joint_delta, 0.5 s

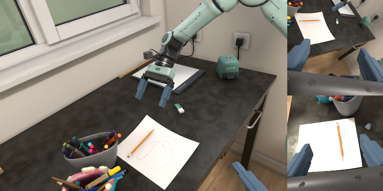R joints 20 23 -17 90 52 59 61, 438 -339 162, 47 56 -68, 77 -64 0, 94. L joints 4 15 -3 101 49 74 81, 363 83 289, 0 -91 -41, -92 -16 35, 94. Torso joints 291. Camera 424 243 576, 5 -83 -56, -99 3 -13

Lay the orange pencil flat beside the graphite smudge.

R492549503458496487509500
